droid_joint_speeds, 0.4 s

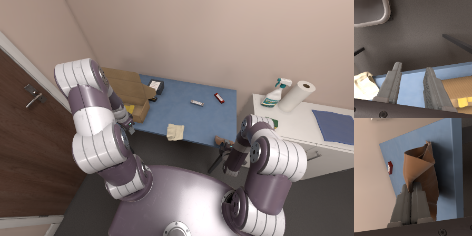R joints 2 46 63 94 -1 -84 -90, 433 -198 887, 87 -2 -49, -49 2 -87, 6. L joints 36 11 40 106 0 22 -57, 316 376 1001, 1 0 -100, 34 94 0, 37. Torso joints 811. Base. Camera 12 19 1676, 55 14 -82, 24 -97 0

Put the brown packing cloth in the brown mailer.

[-0.04, -0.67, -0.54, 0.57, 0.03, 1.29, 0.02, 1.00, 0.00, 0.00, 0.00, 0.00, 0.00, 0.00, 0.00, 0.61, 0.000, 0.000, 0.000, 0.000]
